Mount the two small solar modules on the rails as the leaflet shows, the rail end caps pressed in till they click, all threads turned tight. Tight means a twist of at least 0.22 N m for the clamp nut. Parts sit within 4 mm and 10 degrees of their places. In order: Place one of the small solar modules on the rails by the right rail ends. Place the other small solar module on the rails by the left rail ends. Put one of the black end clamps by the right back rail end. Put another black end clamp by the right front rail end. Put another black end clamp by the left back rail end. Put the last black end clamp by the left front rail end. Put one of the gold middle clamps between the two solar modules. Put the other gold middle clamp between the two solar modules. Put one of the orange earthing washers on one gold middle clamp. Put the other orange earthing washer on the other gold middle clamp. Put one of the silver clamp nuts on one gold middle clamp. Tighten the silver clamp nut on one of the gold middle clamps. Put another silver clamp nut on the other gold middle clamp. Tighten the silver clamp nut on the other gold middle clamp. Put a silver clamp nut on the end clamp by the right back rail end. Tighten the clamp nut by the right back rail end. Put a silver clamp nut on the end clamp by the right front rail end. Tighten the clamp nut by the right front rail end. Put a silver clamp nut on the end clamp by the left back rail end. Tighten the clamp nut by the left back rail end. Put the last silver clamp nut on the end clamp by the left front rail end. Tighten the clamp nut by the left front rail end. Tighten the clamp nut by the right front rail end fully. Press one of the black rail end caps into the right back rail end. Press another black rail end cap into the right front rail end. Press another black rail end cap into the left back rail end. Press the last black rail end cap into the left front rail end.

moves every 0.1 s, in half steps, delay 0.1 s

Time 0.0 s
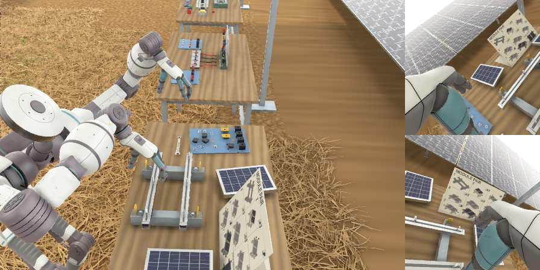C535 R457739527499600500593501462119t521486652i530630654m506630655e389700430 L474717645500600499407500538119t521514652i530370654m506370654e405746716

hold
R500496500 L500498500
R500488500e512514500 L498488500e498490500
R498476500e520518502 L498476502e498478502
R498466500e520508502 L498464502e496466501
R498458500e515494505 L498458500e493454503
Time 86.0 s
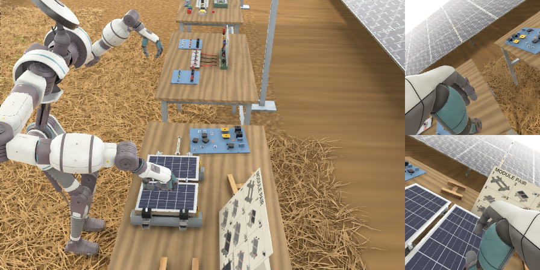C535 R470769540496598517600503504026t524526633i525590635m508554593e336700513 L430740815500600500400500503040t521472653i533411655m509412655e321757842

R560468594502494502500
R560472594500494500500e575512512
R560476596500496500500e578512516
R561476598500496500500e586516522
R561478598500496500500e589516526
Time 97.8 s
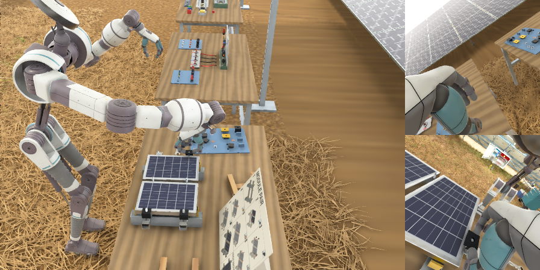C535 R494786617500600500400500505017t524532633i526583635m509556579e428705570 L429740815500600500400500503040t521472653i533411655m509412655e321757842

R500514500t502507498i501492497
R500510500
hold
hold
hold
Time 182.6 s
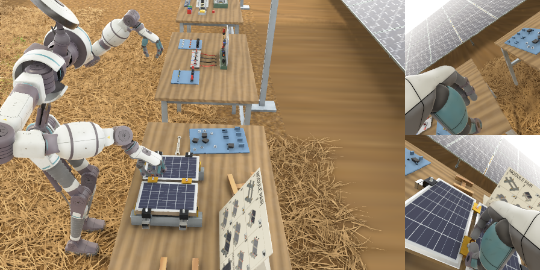C535 R455781567500600500599500489000t525544633i527573635m509556578e331699513 L429740815500600500400500503040t521472653i533411655m509412655e321757842

R500510500
R500510500
hold
R500504500
Rt500507497i500495498
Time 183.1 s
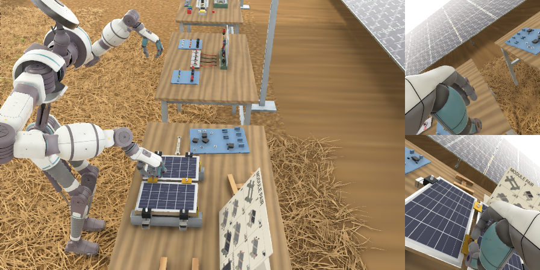C535 R455782567500600500599500489000t525544633i528572634m509556578e331699513 L429740815500600500400500503040t521472653i533411655m509412655e321757842

Rt501508497i501493498
Rt501509496i501492497
Rt502511495i502491496
R500502498t502512494i502490495
R500500498
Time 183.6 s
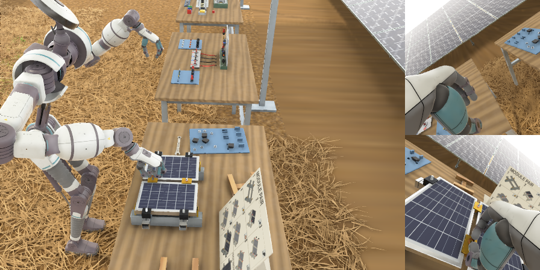C535 R455782567500600500599500489000t524545633i527572635m509556578e331699513 L429740815500600500400500503040t521472653i533411655m509412655e321757842

R500500498
R501500496
R501500494
R499500492
hold
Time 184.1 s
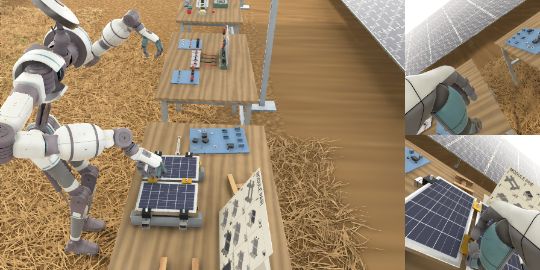C535 R455782566500600500599500489000t524545633i527572635m509556578e331699513 L429740815500600500400500503040t521472653i533411655m509412655e321757842

hold
hold
R500502500
R500504500
R500506500
hold
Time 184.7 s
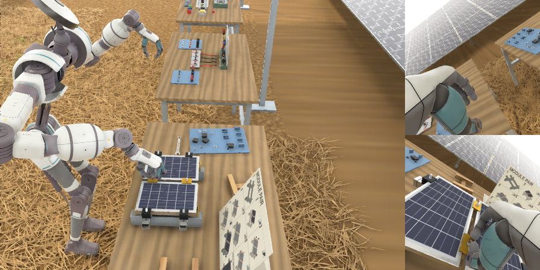C535 R455783566500600500599500489000t524545633i527572635m509556578e331699513 L429740815500600500400500503040t521472653i533411655m509412655e321757842

R500504500
hold
hold
hold
Rt501506497i501495498
Rt501500500i500499500
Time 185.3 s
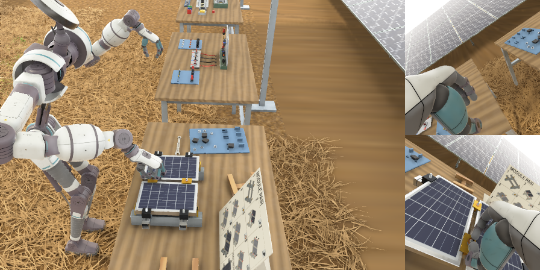C535 R455783566500600500599500489000t524545633i527572635m509556578e331699513 L429740815500600500400500503040t521472653i533411655m509412655e321757842

Rt500499500i500501500
hold
Rt500498500i500502500
Rt500497500i500503500m500499502
Rt500494500i499505500m500499507
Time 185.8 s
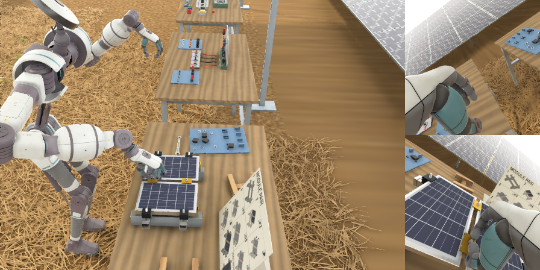C535 R455783566500600500599500489002t525543633i527574635m509556579e331699513 L429740815500600500400500503040t521472653i533411655m509412655e321757842

Rm500501508
Rm500500507
Rm500500507
Rm500499506
hold
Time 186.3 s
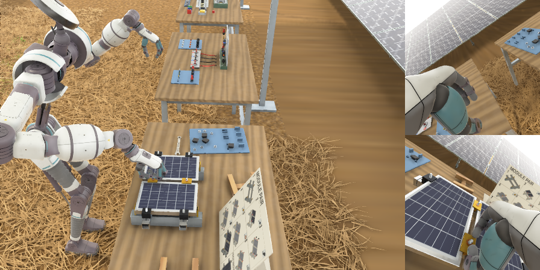C535 R455783566500600500599500489009t525538633i526578635m509555590e331699513 L429740815500600500400500503040t521472653i533411655m509412655e321757842

R500498500
R500496500m500500501
R500486500
R500474500
R505462507498494502500
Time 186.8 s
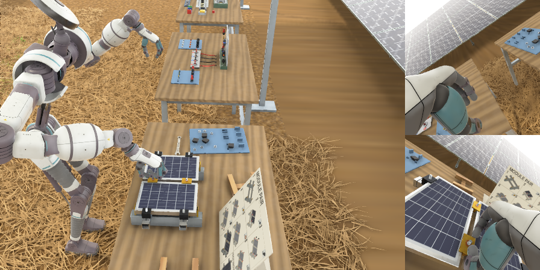C535 R455781566500600500599500489009t525537633i526578635m509555593e330699513 L429740815500600500400500503040t521472653i533411655m509412655e321757842

R511452518493486503500
R525446533489472504500t500499500i500502500
R539446552483458505500
R551448568481450507500e586486507
R559450578481450507500
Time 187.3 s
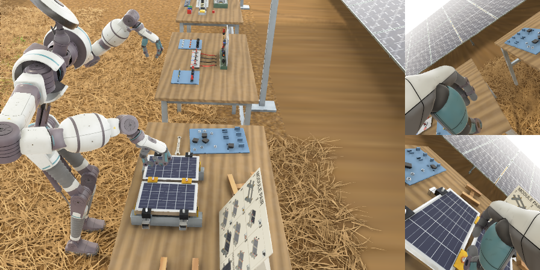C535 R461769573498600490599503512010t524537633i526580635m509555593e337698514 L429740815500600500400500503040t521472653i533411655m509412655e321757842

R564452585482452507500
R563460589484454507500
R565468591489458506500
R565476591493462507500e611478540
R567484591495464505500e608478546
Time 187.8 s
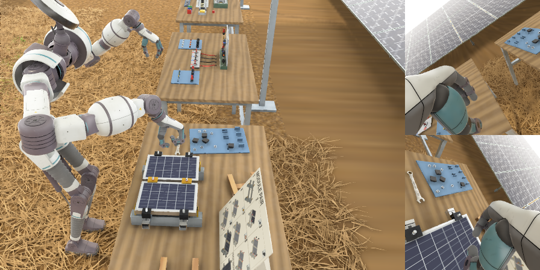C535 R479758597499597476584514553010t524537633i526580635m509555593e371692522 L429740815500600500400500503040t521472653i533411655m509412655e321757842

R567492591499466506500e605484551
R566504593501466506500e600494555
R567512591503468505500e597500560
R565520589505470505500e589508561
R563526589508472503500e582516562
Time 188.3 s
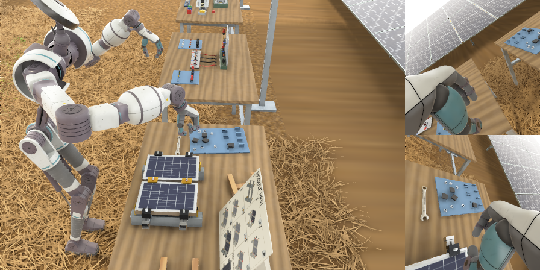C535 R495758619501597476565518574010t524537633i526580635m509555593e393690534 L429740815500600500400500503040t521472653i533411655m509412655e321757842

R564532587509472504500e576522563
R562540584509474504500e573530566
R560546582511476504500e571538570
R558550582512478502500e564544571
R557554579514478502500e560550574
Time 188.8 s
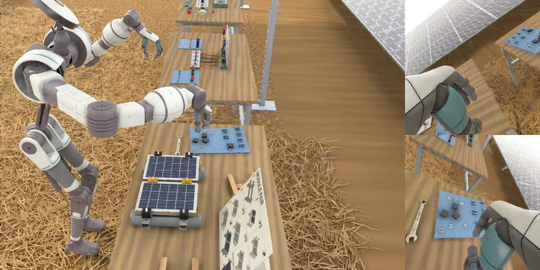C535 R513770644502599485544512589010t524537633i526580635m509555593e417699555 L429740815500600500400500503040t521472653i533411655m509412655e321757842

R557558577514480502500e555556577
R554562573514482502500e551560580
R550568570514482502500e544564581
R542568558512486500500e536558573
R529572542508490499500
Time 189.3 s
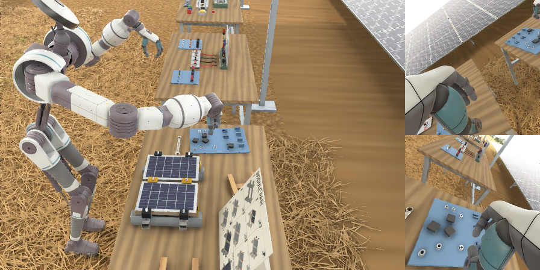C535 R525784662500600497529503596010t524537633i526580635m509555593e429711573 L429740815500600500400500503040t521472653i533411655m509412655e321757842

R518568522504494499500
R507566507
R500558500
R498540498
R500522500
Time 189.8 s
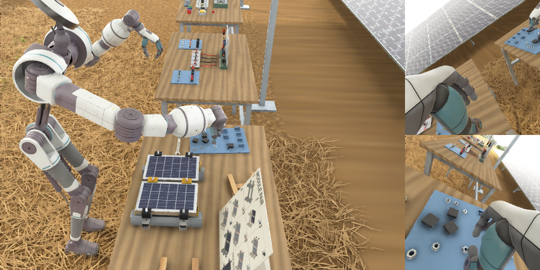C535 R528801666500600500525500597010t524537633i526580635m509555593e432724583 L429740815500600500400500503040t521472653i533411655m509412655e321757842

hold
hold
hold
hold
R500508500e502498502
R502518500e501502504
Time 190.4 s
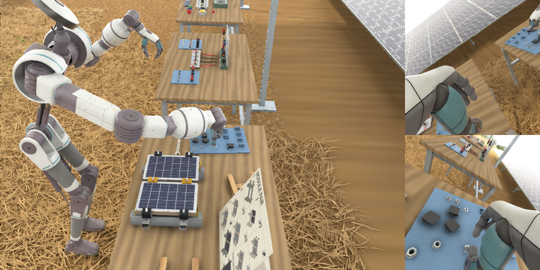C535 R528803666500600500525500597010t524537633i526580635m509555593e432725584 L429740815500600500400500503040t521472653i533411655m509412655e321757842

R502528500e501510508
R500534500
R502530500
R500528498
R498520498
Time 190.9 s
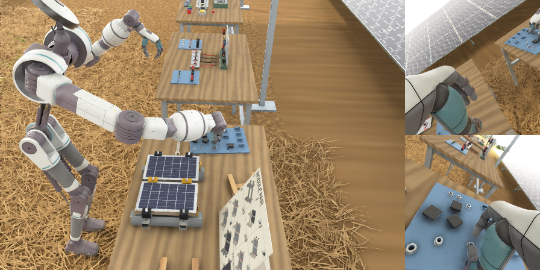C535 R529809666500600500525500597010t524537633i526580635m509555593e432728586 L429740815500600500400500503040t521472653i533411655m509412655e321757842

R500512498
hold
R500504500i499500501
hold
Rt500504500i500498501
Rt500505500i501496501
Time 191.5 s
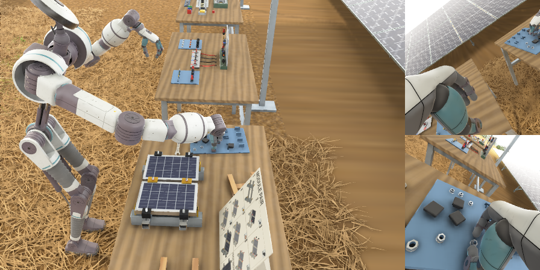C535 R529812666500600500525500597010t524537633i526579635m509555593e432729586 L429740815500600500400500503040t521472653i533411655m509412655e321757842

hold
Rt499503500i500495500
Rt500502500i500495500
Rt500502500
Rt500503500i500496501
